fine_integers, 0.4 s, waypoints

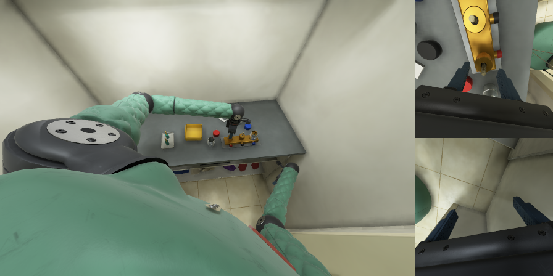R 732 -232 577, 0 0 -100, 95 -30 0, 110. L 674 218 910, 0 0 -100, -96 -29 0, 54. Base. Head 34 55. Camera 123 44 1677, 46 31 -83, 56 -83 0
73159,-23243,57706,25318,18547,-3,11000,67378,21770,90966,25223,-18690,20,5379,0,0,0,5912,9673

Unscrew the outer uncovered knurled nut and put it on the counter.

73175,-23256,57705,25318,18545,-6,11000,67350,21804,86491,25245,-18683,48,5379,4,-2,0,5905,9670
